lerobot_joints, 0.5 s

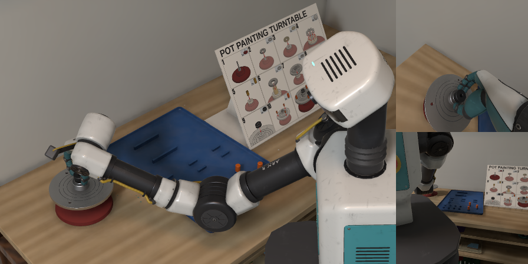R joints 51 2 73 -26 -91 43, 642 -323 849, 0 0 -100, 63 -78 0, 32, tips 16 23 124, 24 70 125, 6 70 125, -10 43 56, -22 42 50. Torso joints 245. Base. Camera 227 850 1930, 8 -78 -62, -99 -10 0
{"j1.pos": 50.7, "j2.pos": 1.8, "j3.pos": 73.2, "j4.pos": -26.1, "j5.pos": -91.0, "j6.pos": 43.3, "grip.pos": 34, "thumb_x.pos": 16.0, "thumb_y.pos": 22.6, "thumb_z.pos": 124.1, "index_x.pos": 24.3, "index_y.pos": 69.8, "index_z.pos": 125.3, "middle_x.pos": 5.7, "middle_y.pos": 70.0, "middle_z.pos": 124.8, "ring_x.pos": -10.1, "ring_y.pos": 43.4, "ring_z.pos": 55.5, "little_x.pos": -22.1, "little_y.pos": 42.1, "little_z.pos": 50.4, "t1.pos": 245.0, "forward.pos": 0.0, "left.pos": 0.0, "turn_left.pos": 0.0}

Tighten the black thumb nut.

{"j1.pos": 48.5, "j2.pos": 17.6, "j3.pos": 81.9, "j4.pos": 27.3, "j5.pos": -88.2, "j6.pos": -16.4, "grip.pos": 35, "thumb_x.pos": 15.0, "thumb_y.pos": 22.6, "thumb_z.pos": 124.1, "index_x.pos": 24.3, "index_y.pos": 70.7, "index_z.pos": 125.3, "middle_x.pos": 5.8, "middle_y.pos": 71.0, "middle_z.pos": 124.8, "ring_x.pos": -10.0, "ring_y.pos": 40.8, "ring_z.pos": 63.0, "little_x.pos": -21.2, "little_y.pos": 39.0, "little_z.pos": 55.6, "t1.pos": 245.0, "forward.pos": 0.0, "left.pos": 0.0, "turn_left.pos": 0.0}
